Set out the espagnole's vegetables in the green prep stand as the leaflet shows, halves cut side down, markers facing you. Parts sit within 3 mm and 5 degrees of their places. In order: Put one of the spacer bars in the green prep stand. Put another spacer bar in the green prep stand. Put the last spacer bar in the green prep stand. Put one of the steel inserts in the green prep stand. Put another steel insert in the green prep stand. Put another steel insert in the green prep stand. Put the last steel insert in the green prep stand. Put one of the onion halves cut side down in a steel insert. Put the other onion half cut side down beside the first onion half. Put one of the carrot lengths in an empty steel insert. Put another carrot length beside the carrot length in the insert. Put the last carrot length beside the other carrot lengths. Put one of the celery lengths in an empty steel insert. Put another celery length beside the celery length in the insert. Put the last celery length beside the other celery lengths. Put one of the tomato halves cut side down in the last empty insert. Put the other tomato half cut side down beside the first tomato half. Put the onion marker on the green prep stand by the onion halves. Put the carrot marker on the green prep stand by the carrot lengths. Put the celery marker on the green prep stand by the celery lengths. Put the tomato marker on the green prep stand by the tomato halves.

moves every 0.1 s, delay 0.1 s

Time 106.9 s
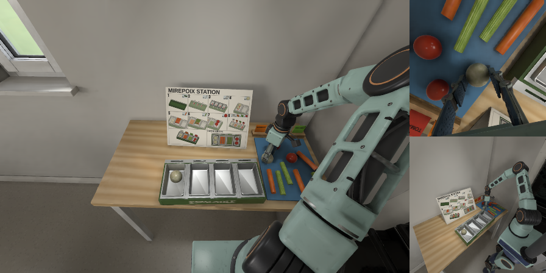C547 R577666376500600500432500427051e581535314

R486466494
R473463490
R459470484e479475485
R448480481
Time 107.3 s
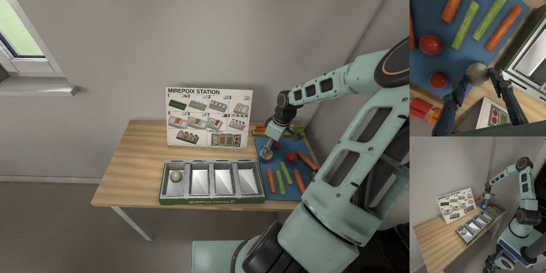C547 R570653374500600501432501427051e576526308

R444490479
R442495478
R441498478
R442500478
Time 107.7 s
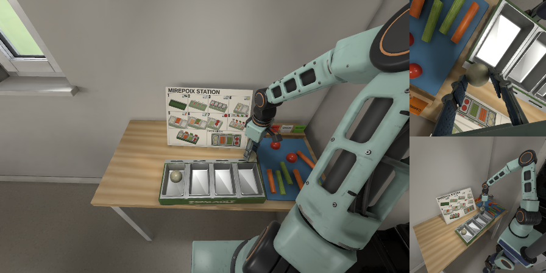C547 R543647364501600501432501427051e560515304

R442500478
R443500478e476495503
R442500478
R442500478
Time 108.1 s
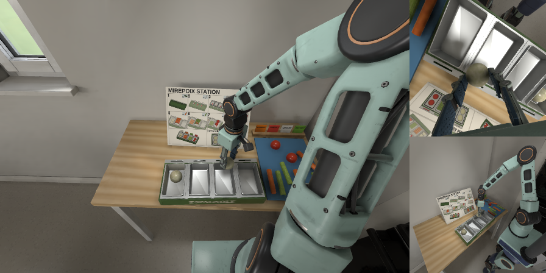C547 R521647355501600501432501427051e551513304

R441499478
R442499478
R442500478
R444501479
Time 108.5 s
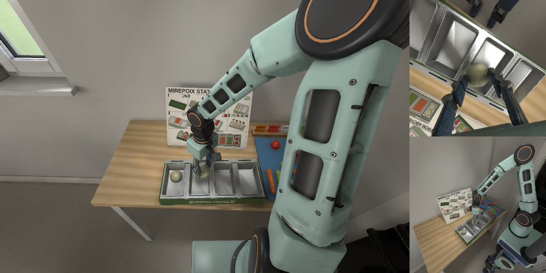C547 R494647345501600501432501427051e537512306

R447503480e473508511
R454505482e476510512
R469509488e480510511
R484512494e487508509
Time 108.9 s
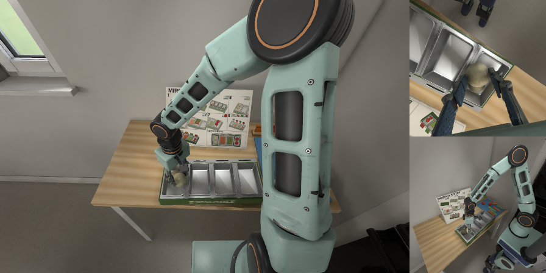C547 R471649336500600500432501427051e525514310

R494508498e494505505
R499502500500500500500
hold
hold
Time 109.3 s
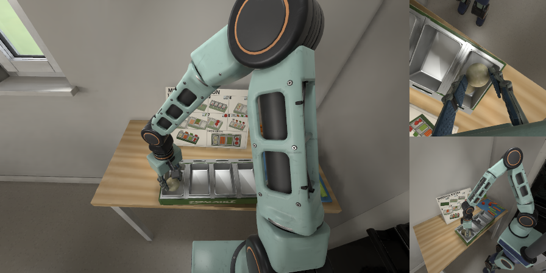C547 R467652334500600500432500427051e521517313

R501505500
R502512499
R502518499
R501521500
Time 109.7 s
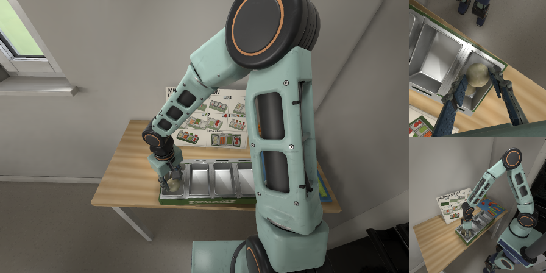C547 R467655334500600500432500427051e519519315

R500520500
R500516500
R500510500500499500500
R500506499
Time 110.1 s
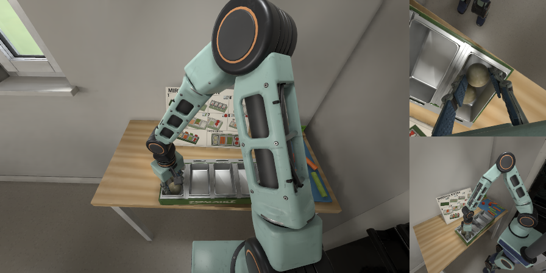C547 R468663334500600500432500427051e516522318

R500503500
hold
hold
hold
R500500501500501500510
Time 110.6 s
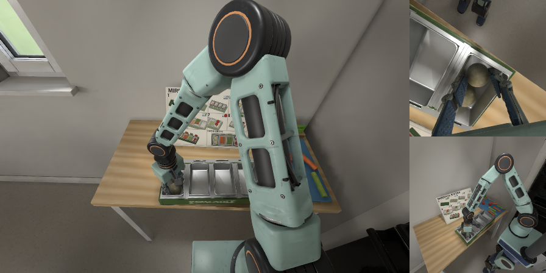C547 R467665334500600500432500426051e515523319

R500500501500501500504
R500500500500500500500
R500500500
R500498500
R500489500
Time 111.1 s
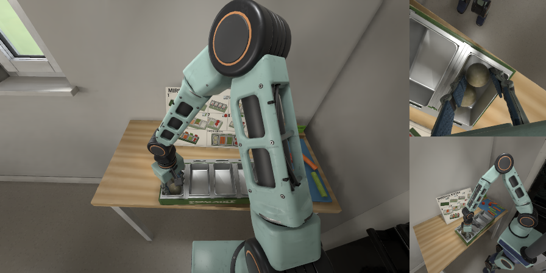C547 R467665334500600500432500427055e515523319

R501479500
R503471500
R510470500500500500495
R526476500499502500500
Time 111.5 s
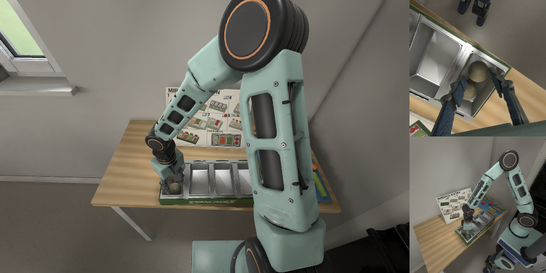C547 R468654335500600500432500427055e522516312

R543484501499504500500
R555491501500507500500
R560496500500510500500
R561500500499512500500e528490479
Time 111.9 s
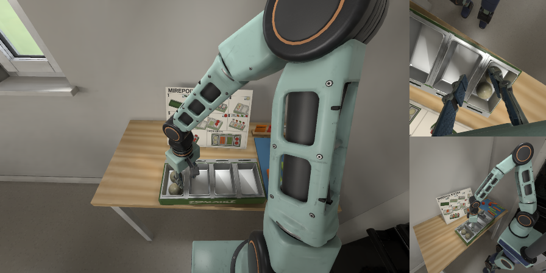C547 R485648335499600500428500431050e531510304

R562501500499512499500e526493481
R562501501500512499500
R562501500500512499500
R561501500500512499500
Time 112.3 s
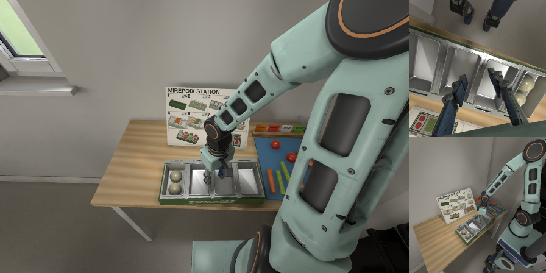C547 R512648335499600500416499445050e542506295

R561501501500512499500
R561501501500512499500
R561501501500512499500
R561501501500512499500
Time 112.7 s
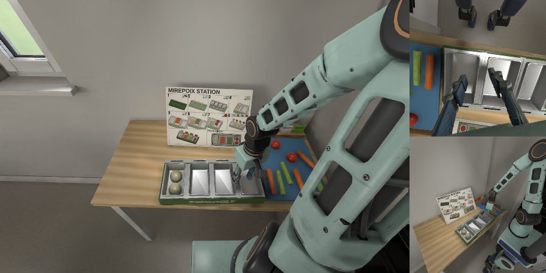C547 R540649335499600500408499462050e551506289

R562501501500512499500
R562501501500512498500e525506495
R561501501500512498500e525507496
R561501501500512499500
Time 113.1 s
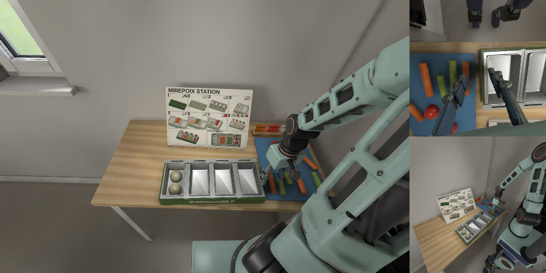C547 R567650336499600500402499479050e562508286

R562502501500511499500
R558503501500509499500
R551505500500506499500
R536509501500503499500
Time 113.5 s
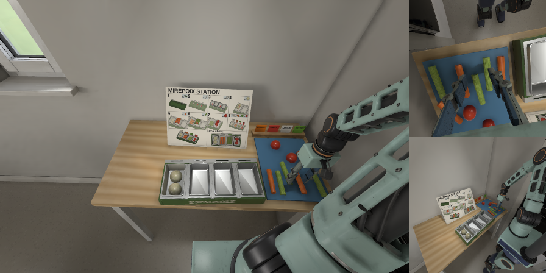C547 R594650336499600500400499495050e574513285

R521511501
R509507501
hold
R499500500500500499500
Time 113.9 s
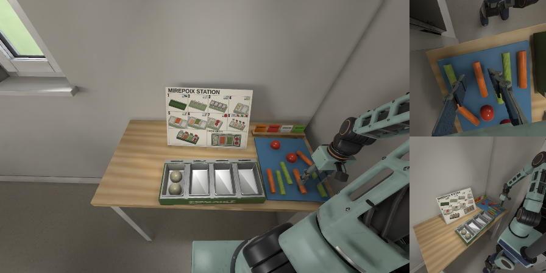C547 R605654336499600500400499498050e580517286

hold
R499501501500500500479
R500505506
R500510512500501500500
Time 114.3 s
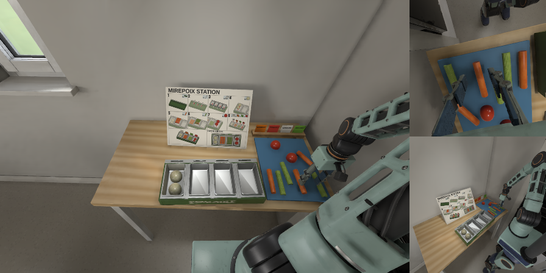C547 R605654336500600500400500498050e580517286

R500516517
R500520519500501499500
R499520514
R499517508
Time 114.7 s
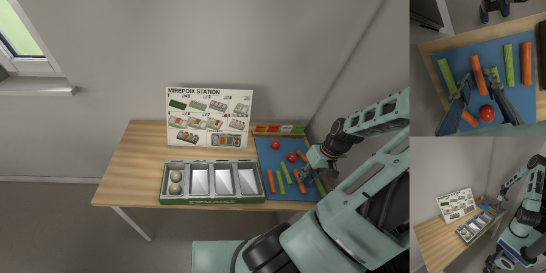C547 R605661343500600500400500499029e583522293

R500514503
R500511500
R500506500
hold
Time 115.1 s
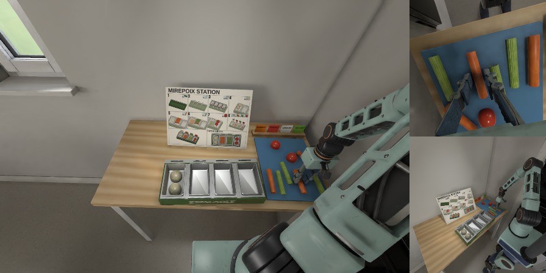C547 R605667345500600500400500500029e585526298

hold
R500500500500500500485
hold
hold
hold
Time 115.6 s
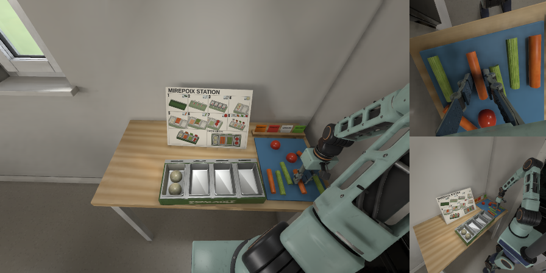C547 R605668345500600500400500500020e586526298

hold
hold
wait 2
R498490499
R494480496
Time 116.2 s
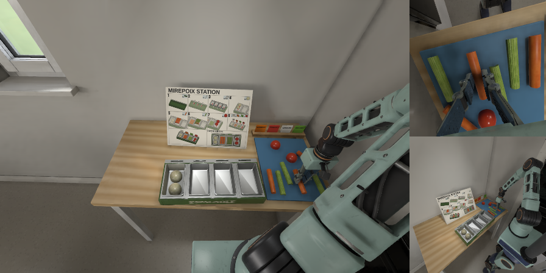C547 R605668345500600500400500500020e586526298

R482474489e484479482
R468473482
R456475481
R448479484
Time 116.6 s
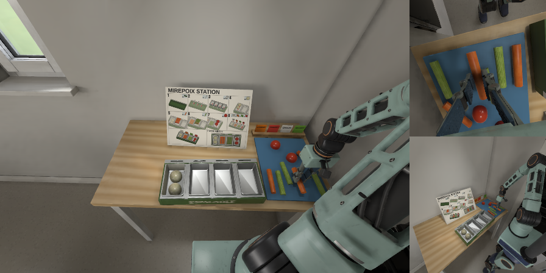C547 R597657340501600501400501500020e577517291

R444484489499499501500
R442488493
R441492497
R441494501
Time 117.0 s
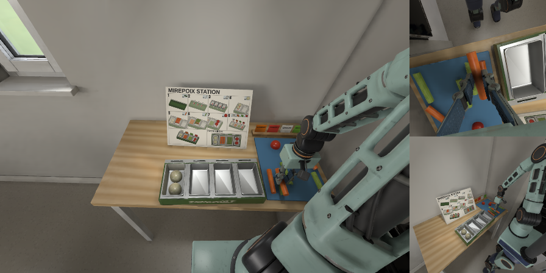C547 R570649335501600500400501499020e558506286

R440497504
R440499506
R441500506e485500511
R440500507500499501500e486502513
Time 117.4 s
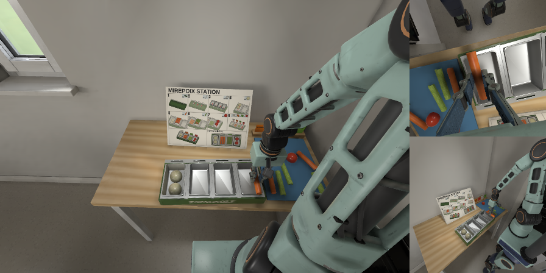C547 R547648336501600500400501499020e549505288

R440500508
R440501508
R440501507
R441501508
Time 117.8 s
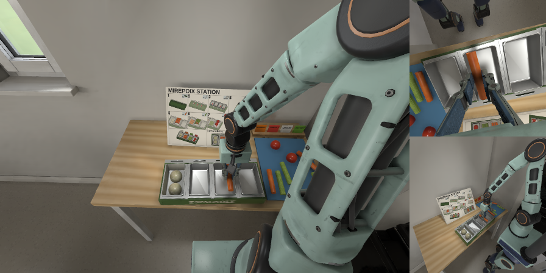C547 R520648339501600500400501498020e541506294

R447503507
R455506506
R470510504
R485511502
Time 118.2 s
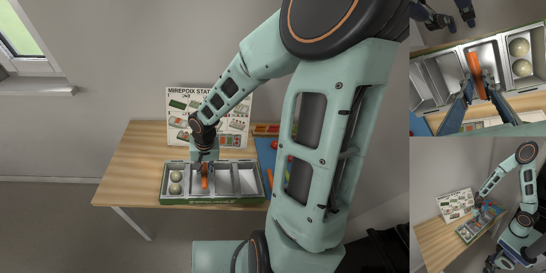C547 R495650342501600500400501498020e530511305

R495507500
hold
hold
hold
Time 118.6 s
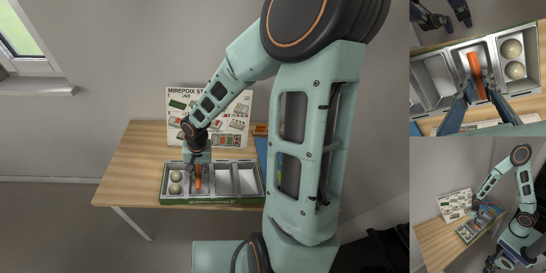C547 R492653342500600500400500498020e529512306

R500505500499499500500
R499511500
R499518501
R500522501
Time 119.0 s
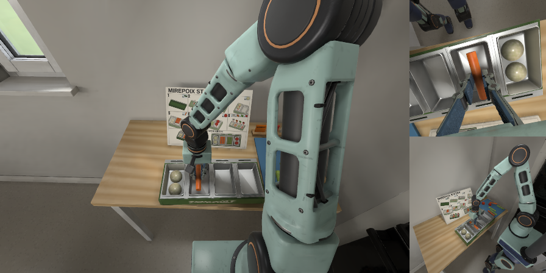C547 R492655342500600499400500497020e529513309

R500521500e494511515
R500517500e495510512
R500511500e495506507
R500505500e497503503
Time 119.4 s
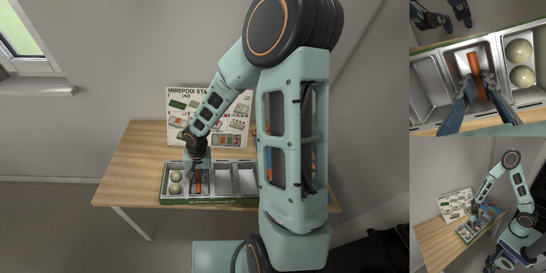C547 R492664342500600499400500497020e526518315

R500502500e499501501
hold
hold
R500500500500500500510
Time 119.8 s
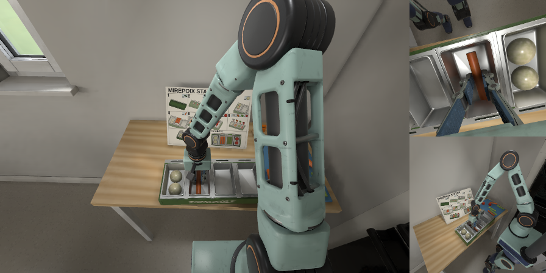C547 R492666342500600500400500497020e525519316

R500500500500500500504
R500499500
R500494500
R500488500
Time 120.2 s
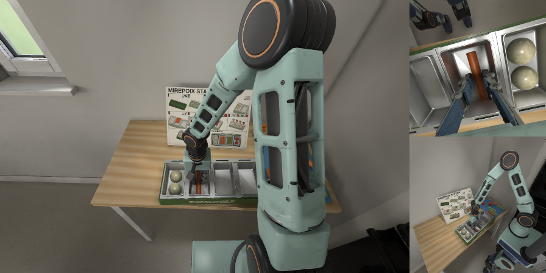C547 R492665342500600500400500497024e525519316

R501483500500497500500
R502481500500493500500
R504484500500485500500
R506487500500475500500
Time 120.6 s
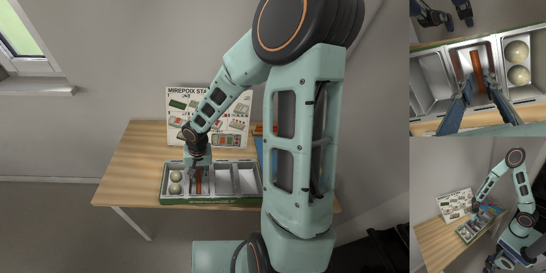C547 R493657342500600500401500485024e530514310

R507492500500465500500
R507496500500458500540
R507499500499454500540
R506501501499452501540e523507509
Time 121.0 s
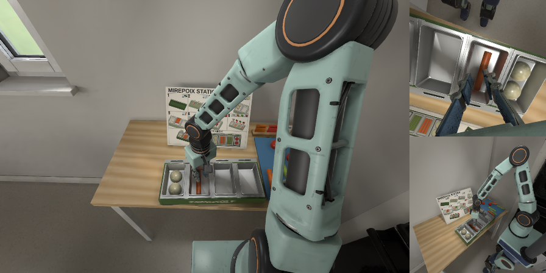C547 R496655342500600500428500431037e537514310

R506502501500452501540e523508509
R505502500501454501532e520508507
R503502500500461500500
R502502500500471500500
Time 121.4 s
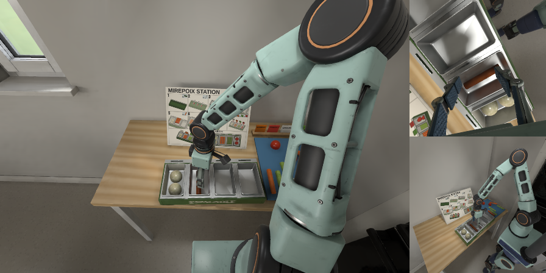C547 R498655343500600500481500402082e545517313

R500502500500484500500
R500501499500495500500
R500500500
hold
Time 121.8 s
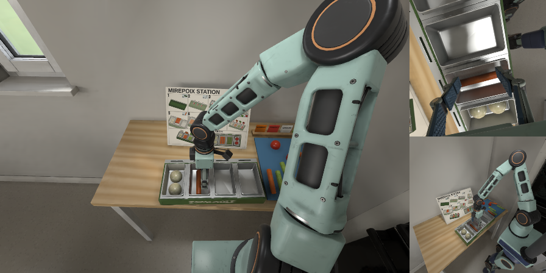C547 R499656343500600500502500400082e548519315

R500501500
R501506500
R503512500
R502518500
R500521500
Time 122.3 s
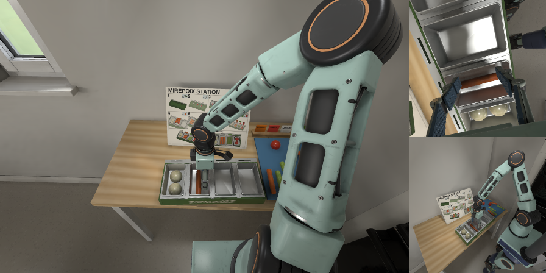C547 R500659343500600500502500400082e547520317

R500519500
R499514500
R496506500
R493501500
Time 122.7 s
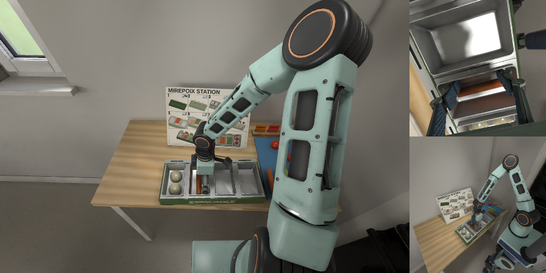C547 R499667343500600500502500400082e544524322

R490500500
R489500499
R491500499
R494500500
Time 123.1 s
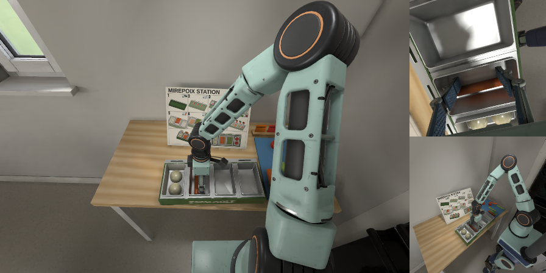C547 R495667342500600500502500400082e540525323

hold
hold
hold
R499500500
R498499500
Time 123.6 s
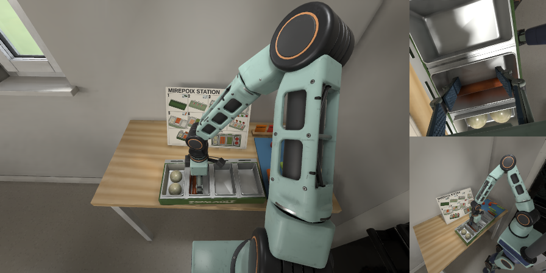C547 R494667343500600500502500400082e540525324

R500497500
R503492500
R504485500
R502478500e513490487
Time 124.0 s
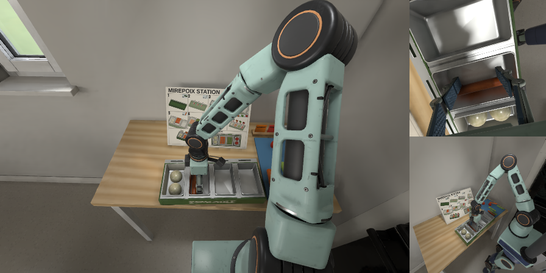C547 R494665343500600500502500400082e541524322

R503475500
R508476501500500500468
R522482501500501500500
R537490502500504500500
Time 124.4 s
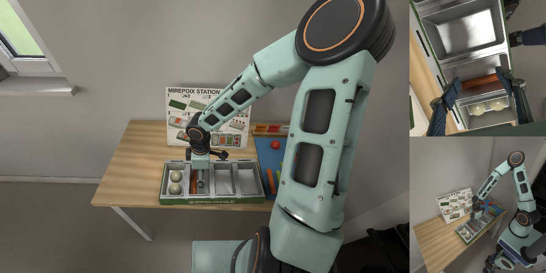C547 R497654343500600501502501400076e548517313

R550496503499508500500
R558499503499513500500
R560500502500515500500
R561500503500516500500e525497478
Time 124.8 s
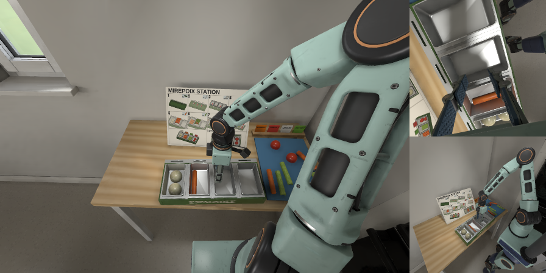C547 R520652344500600500487500401050e559514302

R561500505500517499500e525500481
R561501507500518499500
R559501509500517499500
R559500511500517499500
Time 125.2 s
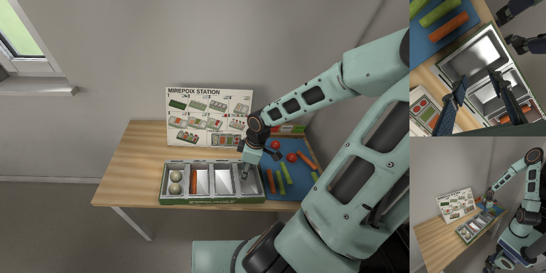C547 R544653346499600500464500407050e568514296

R559500513500517499500
R560501515500517499500
R559502518500517499500
R557502520500517499500e523517502
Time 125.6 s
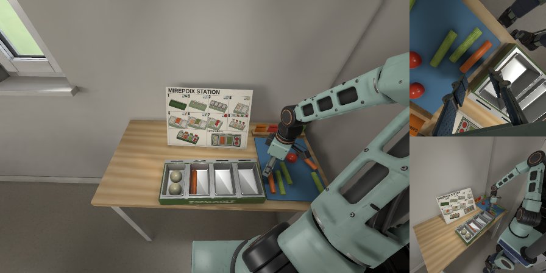C547 R570653351499600500441499419050e578518293

R557501522500517499500
R557501523500517499500
R555502524500516499500
R555502524500515498500
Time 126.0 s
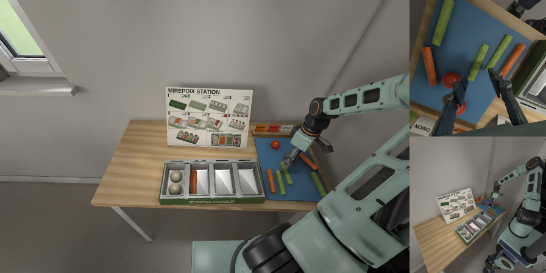C547 R596653361499600499422499437050e588527295

R552502522501512498500
R545501520501508499500e516525509
R533501515501504499500
R522501510
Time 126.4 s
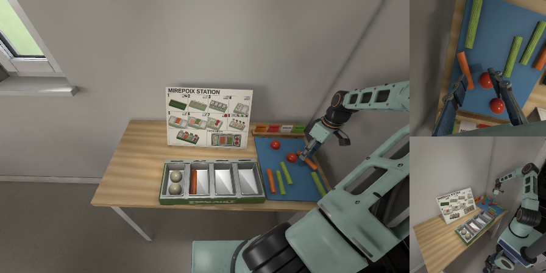C547 R618653370499600499412499452050e596538300

R510500505
R502500501500500499500
hold
hold
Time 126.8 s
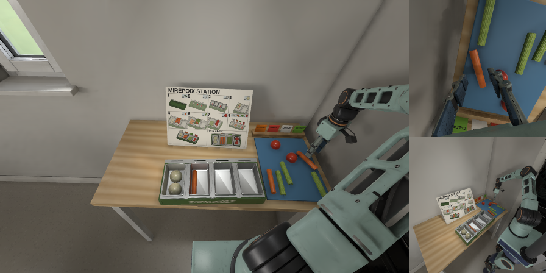C547 R624654373500600500411500454050e597541301

R500509501500500500486
R499519501
R499525500
R499525500501500500500
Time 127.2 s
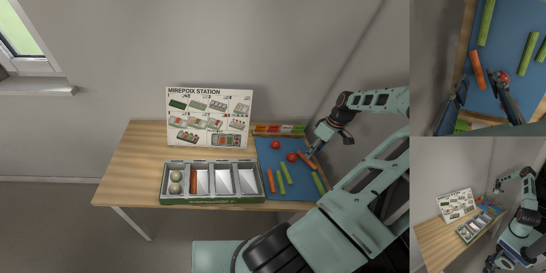C547 R624659373500600499411500454036e598545303

R499520500
R500514500
R500507500
R500502500
